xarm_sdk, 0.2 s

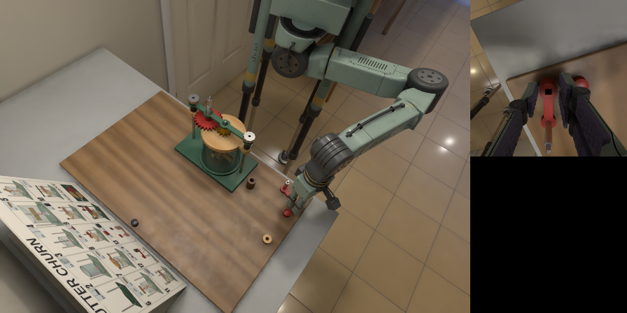R 595 167 39, 0 0 -100, 82 -57 0, 27. Base. Camera 1025 50 807, -54 -11 -84, -36 93 11
arm.set_servo_cartesian([594.8, 166.6, 38.7, -179.8, -0.1, 54.9])
arm.set_gripper_position(191)
base.move(0.0, 0.0, 0.0)

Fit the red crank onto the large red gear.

arm.set_servo_cartesian([595.0, 166.4, 39.1, -179.9, -0.1, 54.9])
arm.set_gripper_position(96)
